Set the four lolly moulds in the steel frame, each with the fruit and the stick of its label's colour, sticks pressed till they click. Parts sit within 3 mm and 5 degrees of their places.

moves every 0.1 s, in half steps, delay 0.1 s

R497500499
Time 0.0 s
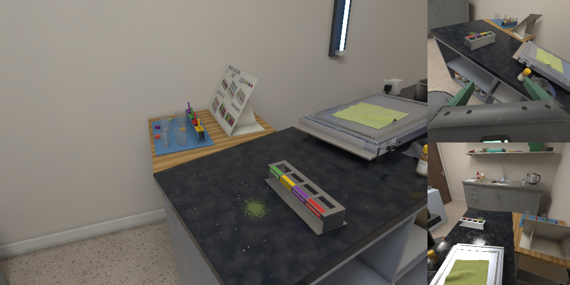C527 R683583370436552556544465583110e658490304

B500502500
B499507499
R497498499 B498515497
B497522495
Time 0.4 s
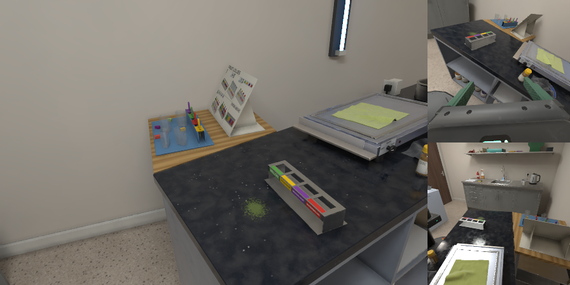C527 R682584369436552556544465583110e657490303

B496529494
B495535493
B494542492
B494548491
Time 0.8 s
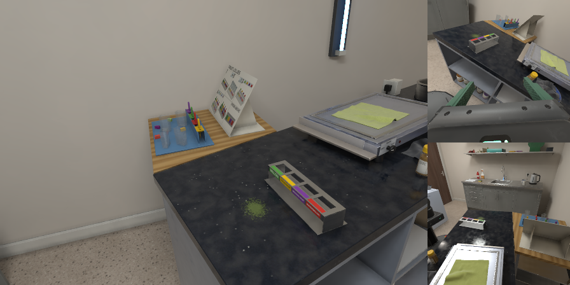C527 R671583363437552558546465582110e646490298

B493553490
B493557488
B492561488
B492564487
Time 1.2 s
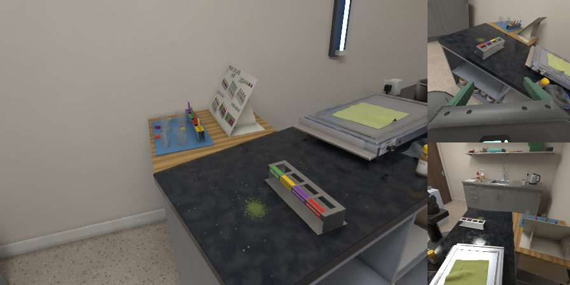C527 R651583353439552560549465580110e625490290

B491566487
B491568486
B491570486
B491571486
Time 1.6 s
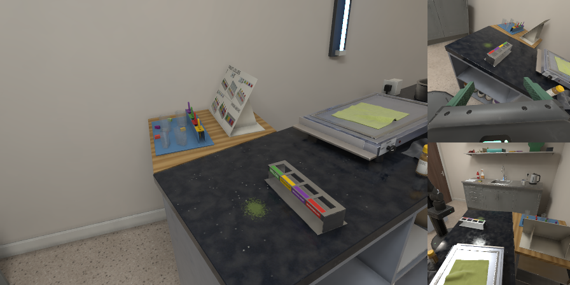C527 R627583341442552562552465578110e599490280

B491570486
B492568486
B492566487
B492564488
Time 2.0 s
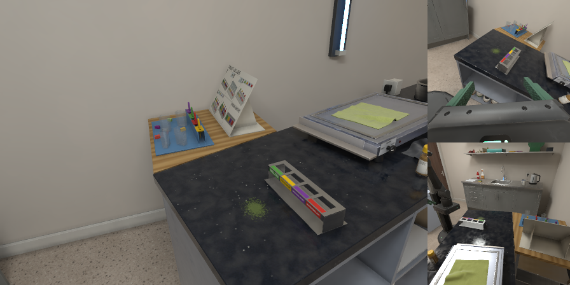C527 R601583331445552565555465576110e570490270

B492560488
B492556489
B493551490
B494546491
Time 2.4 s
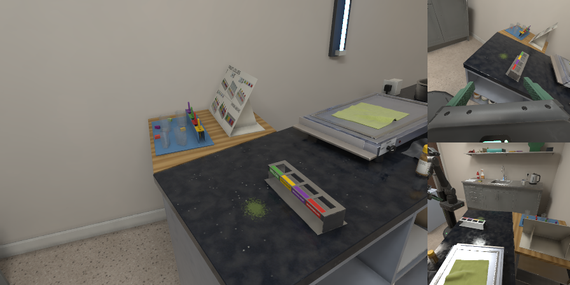C527 R578583323447552567558465574110e545490263

B495540492
B496534493
B496527495
B497520496
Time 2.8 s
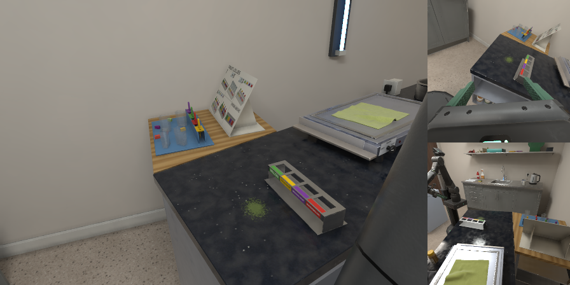C527 R564583318448552568560465572110e528490259

B498513497
hold
B501503499
B503505497
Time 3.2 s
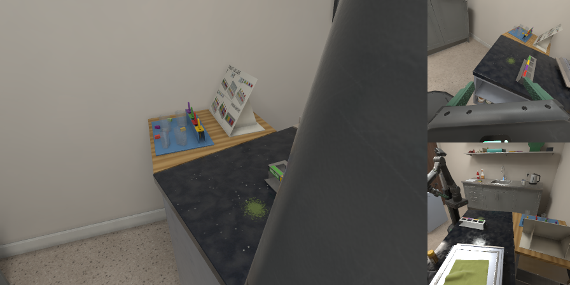C527 R560583316449552568560465572110e522490257

B506509494
B509514491
B512519488
B515522485
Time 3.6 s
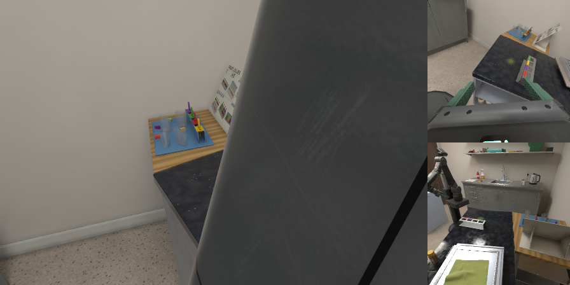C527 R557583318450552569562465571110e518490259

B518526483
B520530480
B522534477
B525537475
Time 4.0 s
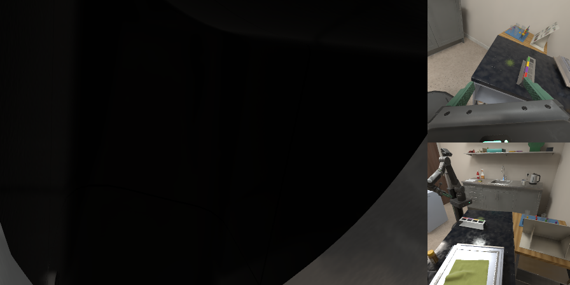C527 R550583321454552572566465567110e508490265

B527540474
B529543471
B531546469
B533549467
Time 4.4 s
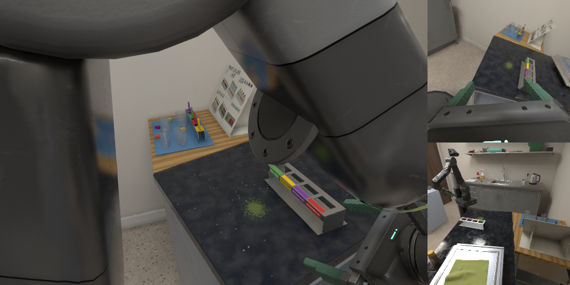C527 R539583328461552576571465561110e494490274

B535551466
B537553464
B538555463
B539557462
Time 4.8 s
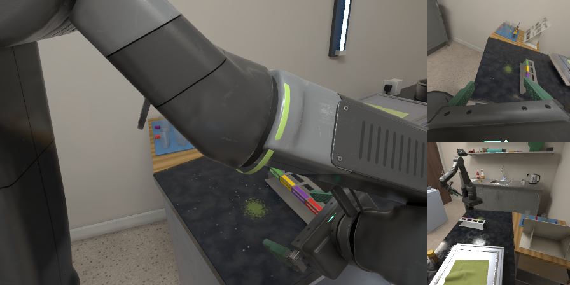C527 R527583337469552579577465553110e476490288

B540558461
B541559460
B541560460
B542560460
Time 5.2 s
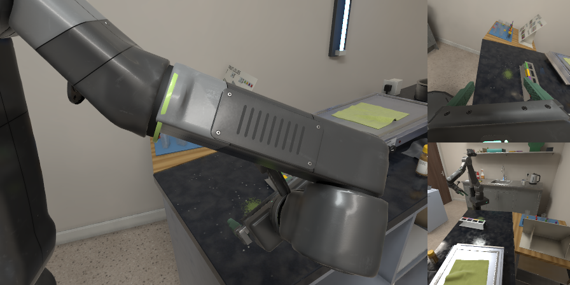C527 R514583349479552583583465543110e458490306

B542560459
B542560459
B541560460
B541559461
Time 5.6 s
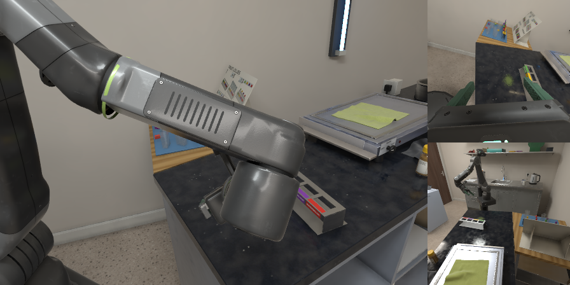C527 R502583363489552585588465533110e442490328

B540558461
B539557461
B538555463
B537553464
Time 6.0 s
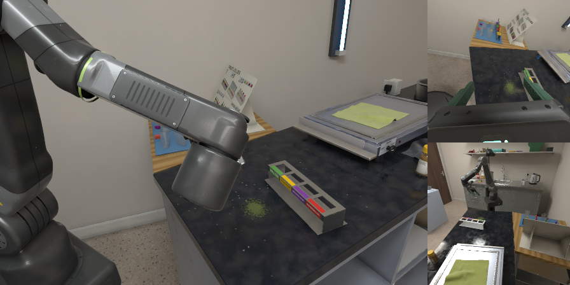C527 R493583377500552585591465522110e428490350

B535551466
B533549467
B531547469
B530544471
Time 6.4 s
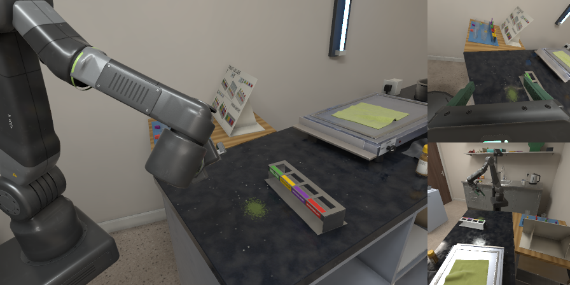C527 R486583391509552585593465512110e419490371

B528540473
B525537475
B522533478
B520530480
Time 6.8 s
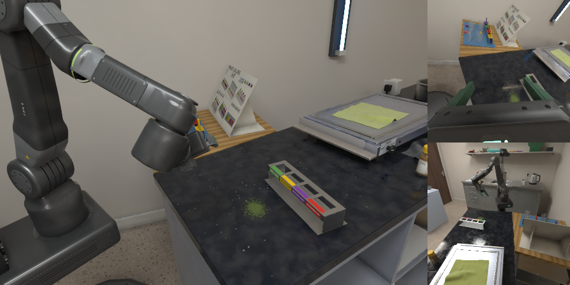C527 R482584402515552584594465505110e413490388

B518526482
B515522485
B512518488
B509515491
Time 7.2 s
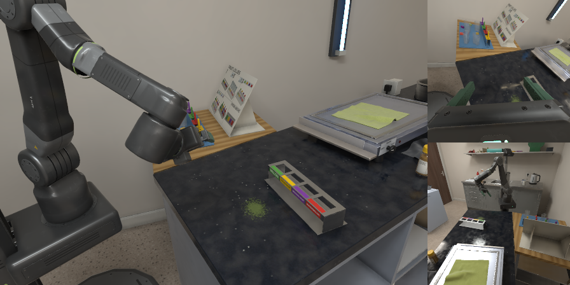C527 R480583409520552583594465500110e410490399

B506510494
B503505496
hold
hold
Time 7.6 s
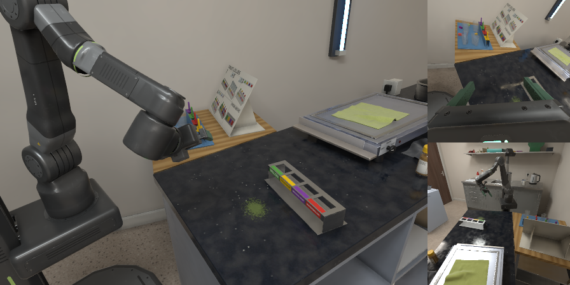C527 R479583411521552582594465498110e409490404

hold
hold
R499488521498498496460
R502478542497498495460
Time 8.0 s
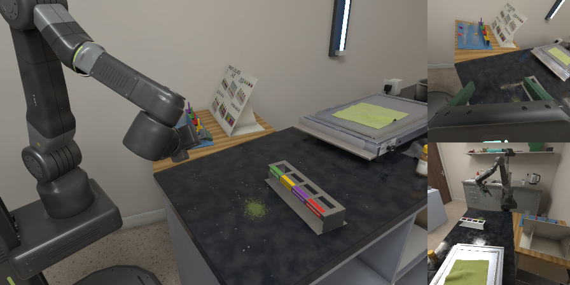C527 R479583411521552583594465498110e409490404

R503486553499504498460
R505500558503510501500
R508508563505520504500
R507508566504530507460
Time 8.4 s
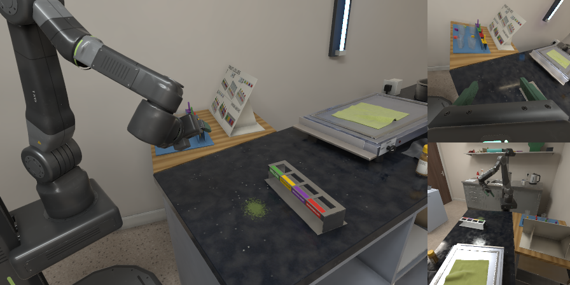C527 R481582423525552582593464494083e405488409

R505508565505534509500
R504508563506536511500
R504508563504536512500
R502508564504536512500
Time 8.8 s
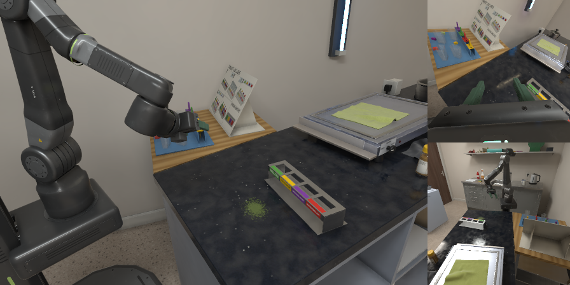C527 R482584438542552575591472468054e397485416

R501510567505536513500
R499510568506534512500
R496510570506534512500
R494512571508536511500
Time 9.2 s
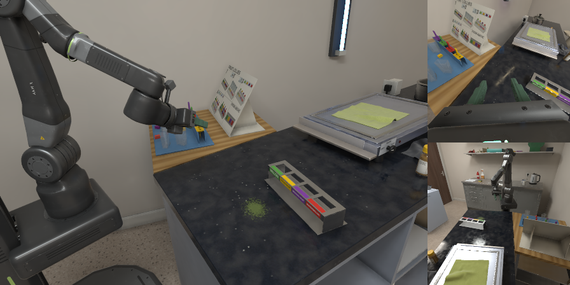C527 R483586452555554564581483444053e389484422

R492510572507536510500
R491512570507536510500
R490510568506536508500
R489510566505536506500
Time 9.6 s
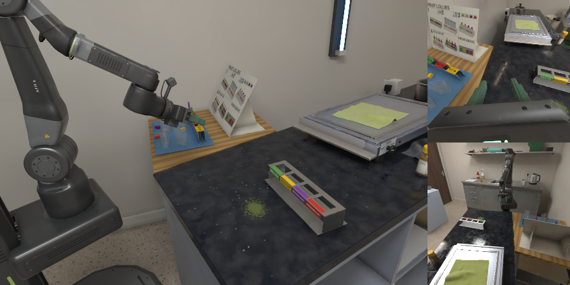C527 R481589468567555549563492423053e384483425

R486510564505536504500
R484512560502538504500
R483510558502538504500
R483512558503536505500
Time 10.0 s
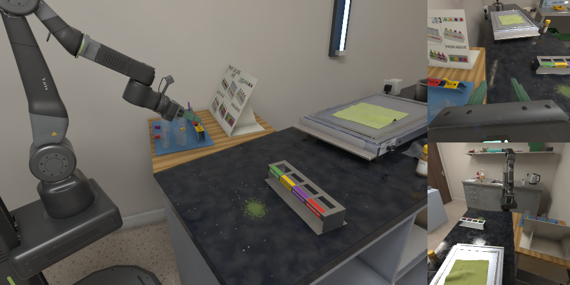C527 R478591482577557530539496408053e385483430

R481512555504536507500
R480512553504536507500
R477512550505536509500
R476512549506536511500
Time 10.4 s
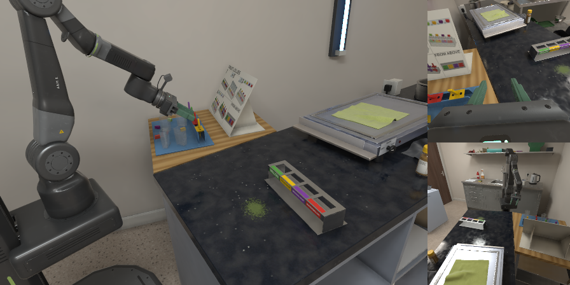C527 R474594495579560510512500401053e390485440

R477512546504536512500
R476512544504536512500
R473510543505534513500
R472510542505534513500
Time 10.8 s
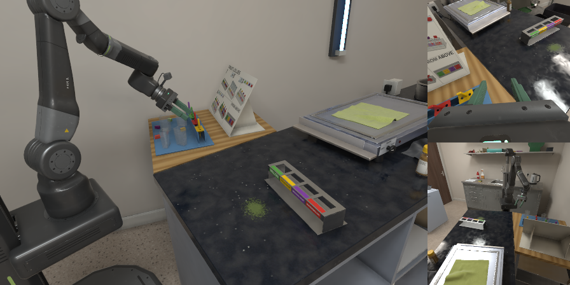C527 R468597505573567490483504401053e394489452

R472510542503534514500
R469512543503536514500
R466512547502534512500
R461512554502530512500
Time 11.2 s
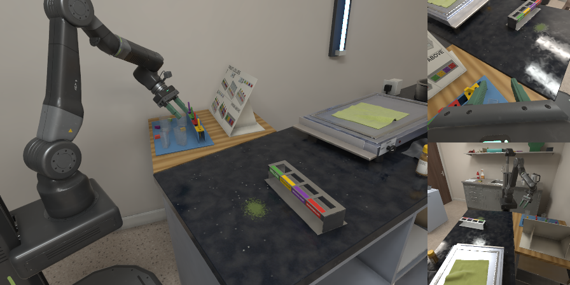C527 R461599515561575473457503410053e398493463

R459512555501522511500
R462512552501514506500
R469508541
R479506529501498502500
